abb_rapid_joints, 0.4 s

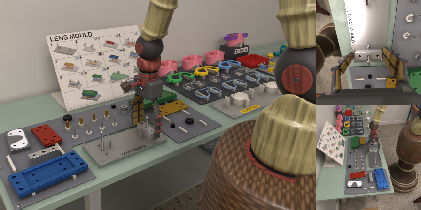R joints 26 18 37 104 1 21 94, 450 -197 40, 0 1 -100, 86 -51 -1, 98. Torso joints 235. Base. Camera 108 604 573, 32 -83 -46, -93 -38 4
MoveAbsJ [25.6,17.6,36.9,104.4,1.4,21.2,94.0], vmax, fine, tool0;
g_MoveTo 97.6;
Set_torso [234.7];
Set_base [0.0,0.0,0.0];

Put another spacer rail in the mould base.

MoveAbsJ [18.7,16.3,34.1,103.0,0.7,26.6,85.2], vmax, fine, tool0;
Set_base [0.1,0.0,0.0];
